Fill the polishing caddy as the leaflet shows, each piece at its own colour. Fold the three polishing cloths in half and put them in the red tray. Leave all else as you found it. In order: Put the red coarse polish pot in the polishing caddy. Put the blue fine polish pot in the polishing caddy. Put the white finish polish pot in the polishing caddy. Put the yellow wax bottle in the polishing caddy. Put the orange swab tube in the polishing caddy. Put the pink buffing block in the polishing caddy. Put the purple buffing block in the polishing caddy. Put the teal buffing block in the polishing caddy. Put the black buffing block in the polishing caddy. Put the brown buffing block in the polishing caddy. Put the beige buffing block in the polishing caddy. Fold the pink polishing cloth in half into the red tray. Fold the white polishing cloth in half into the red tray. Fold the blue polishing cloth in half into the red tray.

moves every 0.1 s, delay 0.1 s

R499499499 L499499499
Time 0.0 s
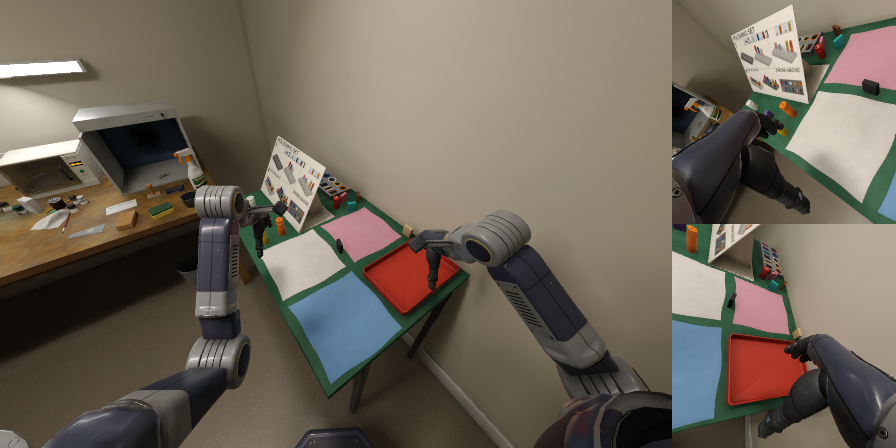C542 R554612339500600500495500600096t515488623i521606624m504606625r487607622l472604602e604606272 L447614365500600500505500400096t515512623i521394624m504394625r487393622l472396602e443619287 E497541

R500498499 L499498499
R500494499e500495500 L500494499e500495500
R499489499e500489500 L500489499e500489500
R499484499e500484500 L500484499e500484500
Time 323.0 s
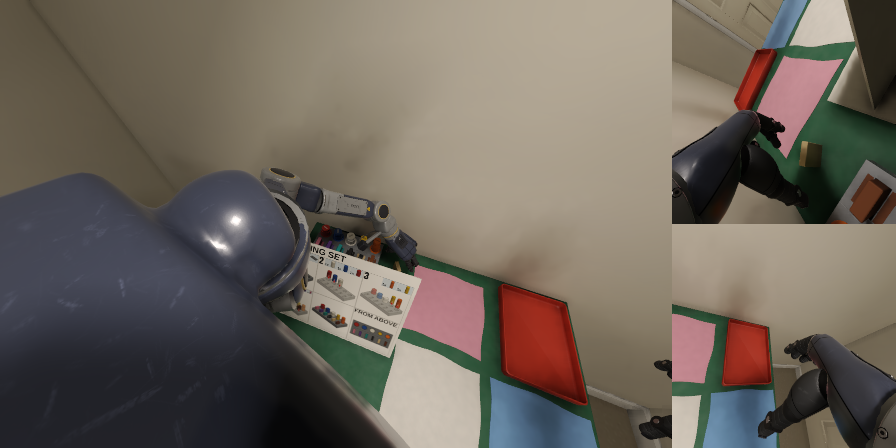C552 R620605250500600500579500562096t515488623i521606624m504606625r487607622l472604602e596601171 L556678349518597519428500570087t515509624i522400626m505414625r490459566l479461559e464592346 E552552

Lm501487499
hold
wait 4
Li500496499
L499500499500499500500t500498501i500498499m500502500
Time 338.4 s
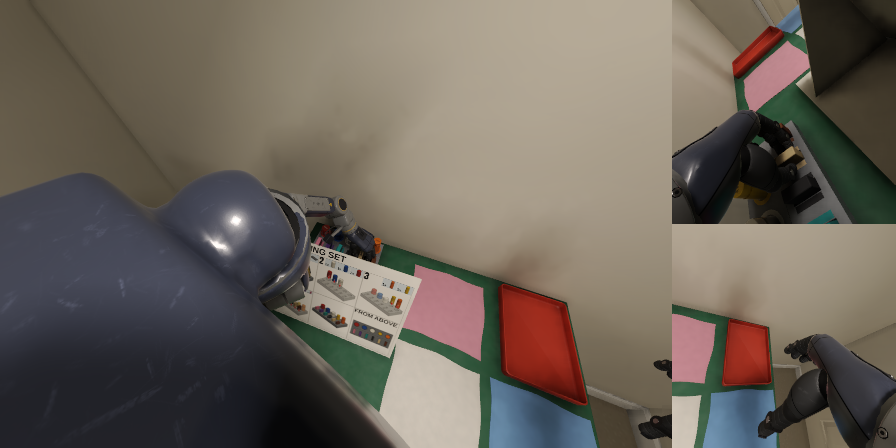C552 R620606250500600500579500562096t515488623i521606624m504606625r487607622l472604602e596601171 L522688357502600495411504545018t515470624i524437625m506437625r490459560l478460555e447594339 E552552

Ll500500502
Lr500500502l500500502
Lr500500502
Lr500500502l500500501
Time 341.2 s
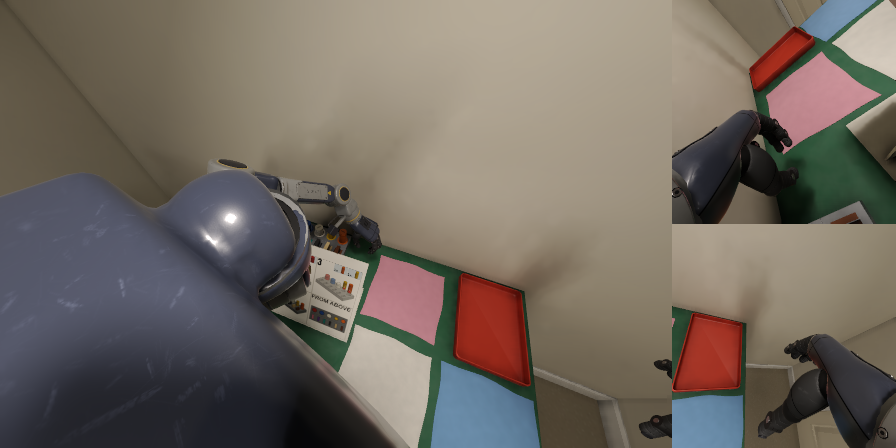C552 R620606251500600500579500562096t515488623i521606624m504606625r487607622l472604602e596601171 L524672358500600500407500538030t515475624i524431625m506431625r490460566l479461559e440582342 E552552

B533451500
L498499499 B530456500
B525463500
B519471501
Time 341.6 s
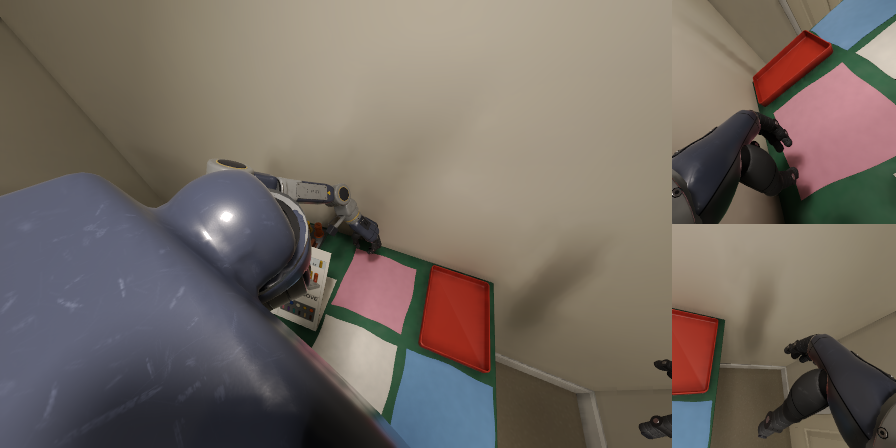C552 R619606251500600500579500562096t515488623i521606624m504606625r487607622l472604602e593601172 L523672358500600500407500538030t515475624i524431625m506431625r490460566l479461559e437582343 E552552

L496500501500500500500 B514479501
B507490500
hold
hold
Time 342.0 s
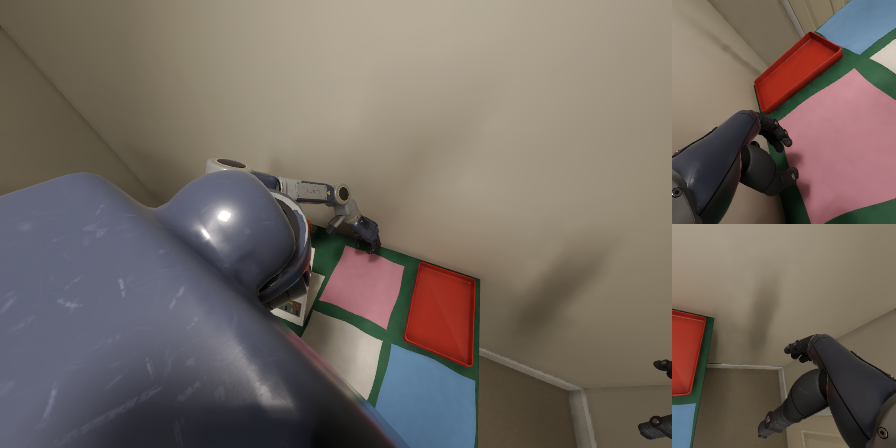C552 R619606251499600500579500562096t515488623i521606624m504606625r487607622l472604602e595601172 L523672358500600501407499538030t515475624i524431625m506431625r490460566l479461559e438582343 E552552

hold
hold
hold
L502499498
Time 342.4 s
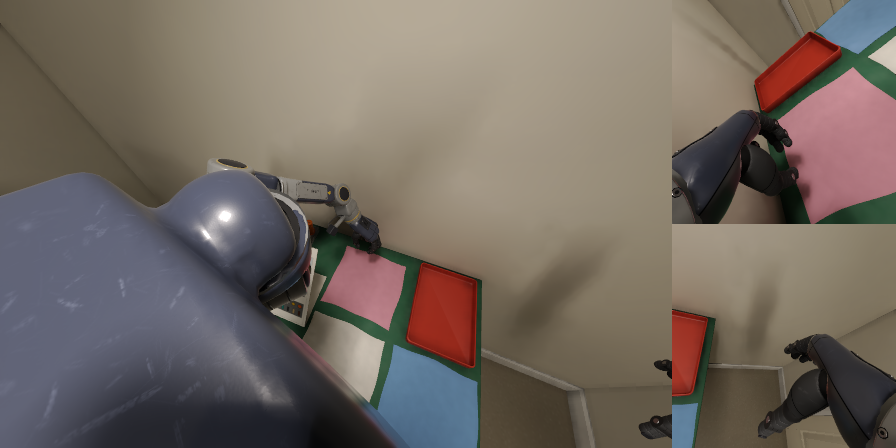C552 R620605250500600500579500562096t515488623i521606624m504606625r487607622l472604602e597601171 L524672358500600500407500538030t515475624i524431625m506431625r490460566l479461559e441582342 E552552

hold
hold
hold
E491501
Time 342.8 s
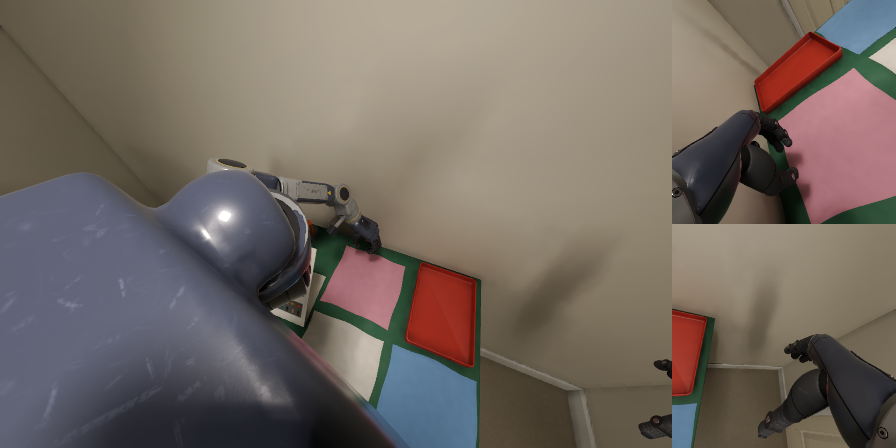C552 R620606251500600500579500562096t515488623i521606624m504606625r487607622l472604602e596601171 L524672358500600500407500538030t515475624i524431625m506431625r490460566l479461559e441582342 E552552

E466503
E433506
R500500499 E403509
E386511
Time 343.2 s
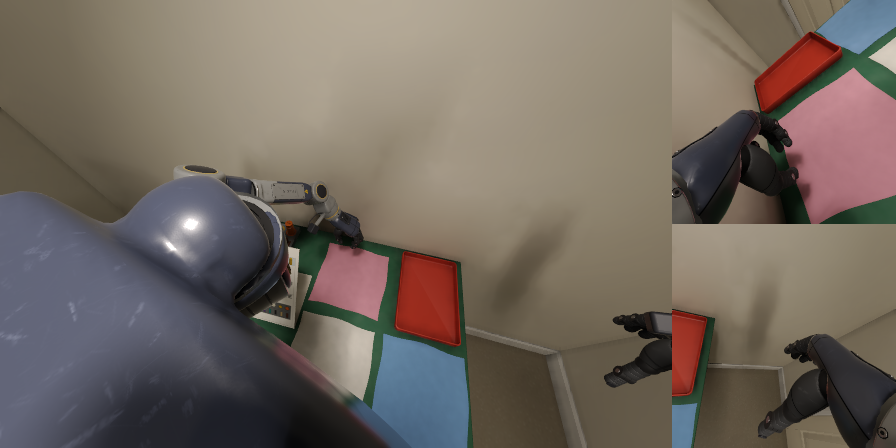C554 R612605278500600500562500578096t515488623i521606624m504606625r487607622l472604602e608600195 L494672360500600500401500515030t515475624i524431625m506431625r490460566l479461559e417582326 E539553

E388512
E407510
E441506
hold
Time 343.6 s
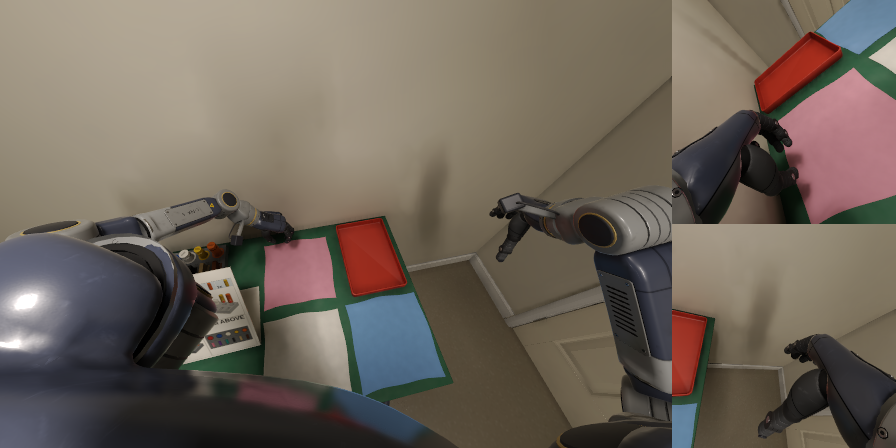C556 R585604319500600500527500596096t515488623i521606624m504606625r487607622l472604602e613600241 L445671349500600500403500476030t515475624i524431625m506431625r490460566l479461559e387581288 E516556

hold
hold
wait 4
Rr500499500
Ri501500500m501500500r500482501l500495503
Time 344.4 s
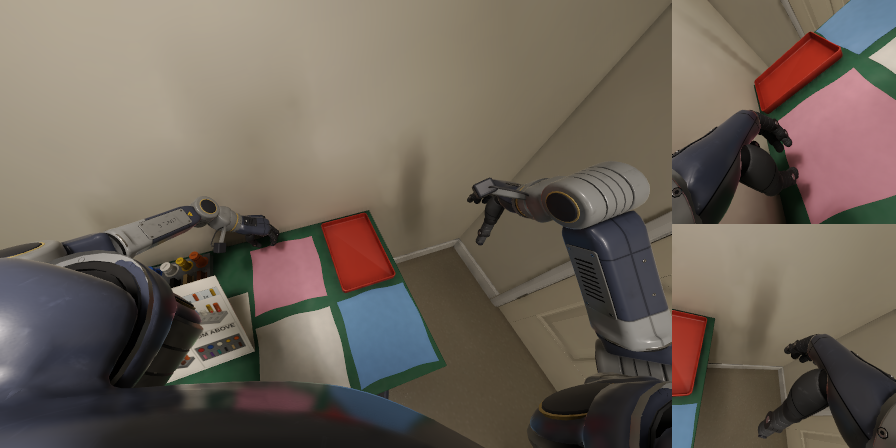C556 R580604325500600500521500598096t515488623i521606624m504606625r487607622l472604602e613599249 L437671346500600500405500469030t515475624i524431625m506431625r490460566l479461559e383581280 E512556

Ri502500500r501452490l503467506
Rm502500500r502437461l507440489
Ri502500500r502455449l507442460
Rr501481459l502469454
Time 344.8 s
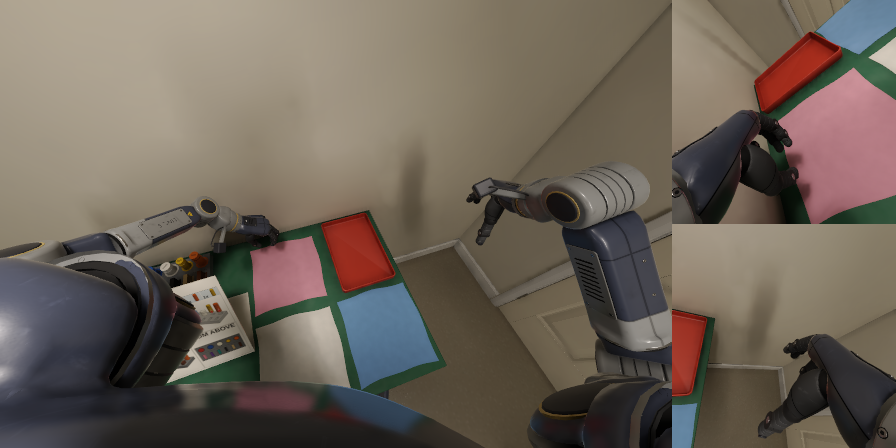C556 R580604325500600500521500598096t515488623i523605624m505606625r489547599l477556602e613599249 L437671346500600500405500469030t515475624i524431625m506431625r490460566l479461559e383581280 E512556

Rl501494469
Rr501500496l501501491
R499500499t500501500m500499500r501500498l501500498 Lt500501500i500499500m500499500
R493501498500497500500r501500498l501500498 L501500500
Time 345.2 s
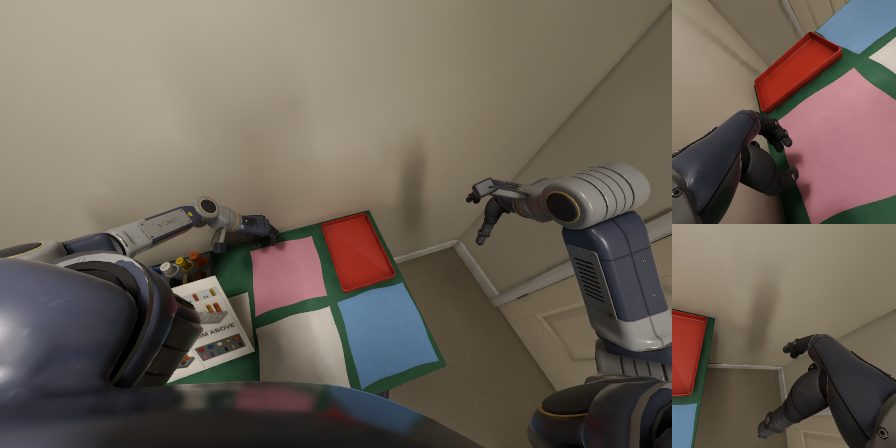C556 R579604325500600500521500598096t515488623i524605624m506606625r490540570l479539562e613600249 L437671346500600500405500469030t515475624i524431625m506431625r490460566l479461559e383581280 E512556

R485502496500493500500t500502501i500498501m500498500r500500496 L502502500
R481503495500491500500r500500498 L502503500
R480504495500491500500t500502501i500497501m500497500r500500498l500500499 L501503500t500501500
R479505496500490500500m500498500 L501502501
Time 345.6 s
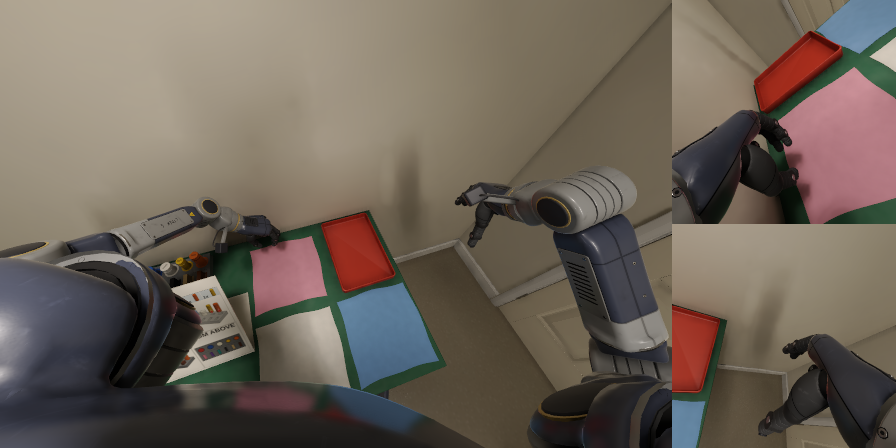C556 R572606323500600500509500600096t515490624i524603625m506604625r490540567l479539560e611601250 L438672346500600500405500469032t515476624i524430625m506430625r490460566l479461559e384582281 E512556

R478506496500490500500t500502501i500498500m500497500 L502502501i500499500m500499500
R478506495500489500500t500506501i500499500 L502503500
R477507495500489501500t500502500i500499500m500498500e497503501 L502504500t500501500
R475509495500488501500t500508502i500496501m500496500l500500499e497504502 L502504501
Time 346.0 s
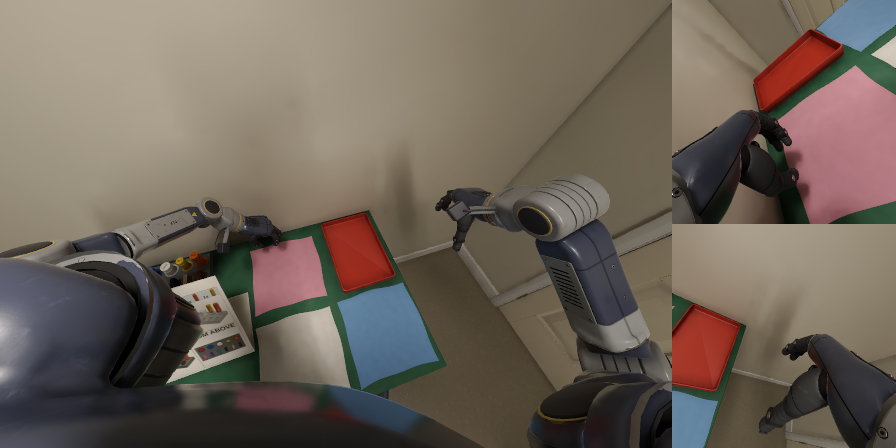C556 R563608322500600500495500600093t515493624i524601625m506601625r491540566l479539560e610603251 L439673347500600500405500469033t515477624i524429625m506429625r490460566l479461559e385583282 E512556

R473510494500487500500t499500500i500497500m500497500l500501500e495505503 L502503501t500501500i500499500m500499500
R471511494501487500500t500503501i500497500m500497500e494506504 L503503501
R470512494501486500500t500514501i499493501m500492500r500501498l500501498e493506505 L502504501t500502500i500499500m500499500
R469514494500485500500t500501499i500498500m500498500r500501500l500499500e492507506 L502505501m500499500
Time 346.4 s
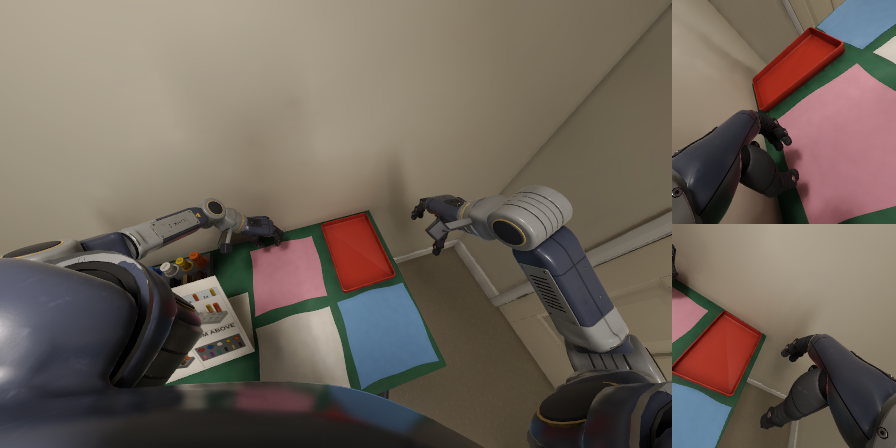C556 R549614320500600500472500596082t515499626i524596626m506596625r491540566l479540559e607605253 L440675348500600500405500470035t515478624i524428625m506428625r490460566l479461559e386584283 E512556

R468515494500485500500i500497499m500497500e491506506 L503504502i500499500m500499500
R466517494500484501500t500494498l500499501e491506506 L503504502
R464518494500483501500t500503500i500499500m500494500 L503505501t500501500i500498500m500499500
R463519494500483500500t501520501i500492501m500487499r499500497l500501498 L503505501
